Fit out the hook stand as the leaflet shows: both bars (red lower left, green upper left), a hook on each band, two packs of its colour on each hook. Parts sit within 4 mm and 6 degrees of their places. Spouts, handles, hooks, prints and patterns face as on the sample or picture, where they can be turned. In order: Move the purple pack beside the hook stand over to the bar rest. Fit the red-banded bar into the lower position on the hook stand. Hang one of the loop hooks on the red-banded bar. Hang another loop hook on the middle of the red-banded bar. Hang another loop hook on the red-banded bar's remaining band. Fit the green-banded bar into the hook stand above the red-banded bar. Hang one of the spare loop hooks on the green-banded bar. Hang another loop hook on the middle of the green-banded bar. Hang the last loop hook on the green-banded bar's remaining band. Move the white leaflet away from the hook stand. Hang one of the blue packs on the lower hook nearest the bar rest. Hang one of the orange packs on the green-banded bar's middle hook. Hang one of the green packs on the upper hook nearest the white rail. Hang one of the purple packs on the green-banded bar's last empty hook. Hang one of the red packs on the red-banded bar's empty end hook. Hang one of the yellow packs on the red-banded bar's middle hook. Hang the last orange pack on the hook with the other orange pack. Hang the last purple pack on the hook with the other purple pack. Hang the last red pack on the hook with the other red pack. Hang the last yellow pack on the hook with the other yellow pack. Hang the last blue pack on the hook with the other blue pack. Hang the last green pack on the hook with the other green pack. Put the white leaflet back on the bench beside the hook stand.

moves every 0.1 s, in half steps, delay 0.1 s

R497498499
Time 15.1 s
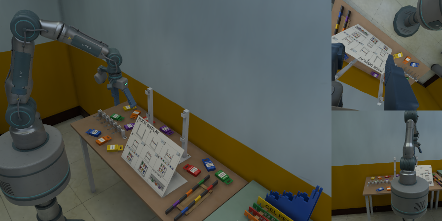C533 R440694557500600500413500550090e360585531

E509502
E530508
E552513
E559515
E544511
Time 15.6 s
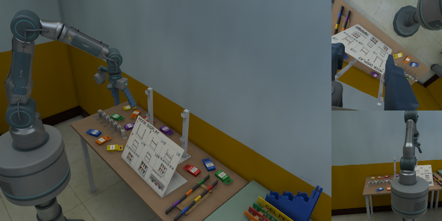C533 R441694557500600500413500550090e360585531

hold
hold
hold
hold
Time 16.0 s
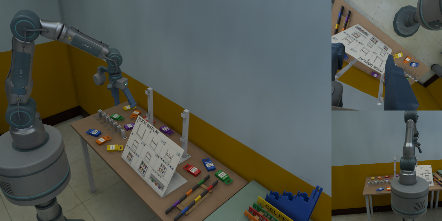C533 R441694557500600500413500550090e360585531

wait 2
B501499500
B507494500
B519485500
B531476500
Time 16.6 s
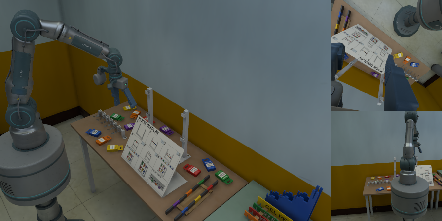C533 R441694557500600500413500550090e362585531

B539469500
B542467500
B540469500
B531475500
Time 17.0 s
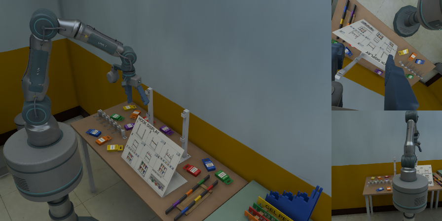C533 R459694564500600500413500550090e379585538

B519485500
hold
hold
hold
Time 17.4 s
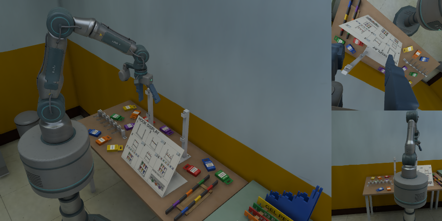C533 R470694568500600500413500550090e389585542

hold
hold
R500498500
hold
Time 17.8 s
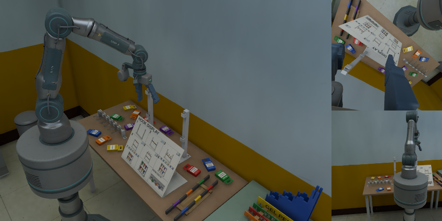C533 R470694568500600500413500550090e389585542

hold
hold
hold
hold
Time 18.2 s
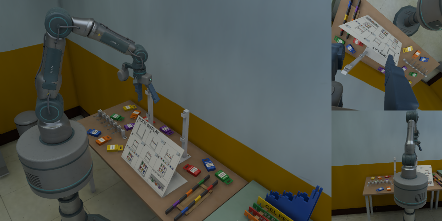C533 R469694568500600500413500550090e389585542

B500492500
B500477500
B500461501
B500451501
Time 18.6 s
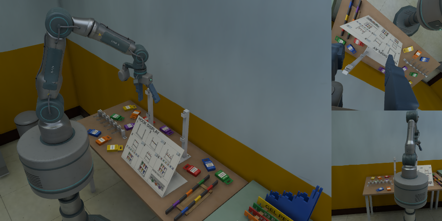C533 R471693567501600500413501550090e392585540

B500447501
B501450501
B501461501
B500478501
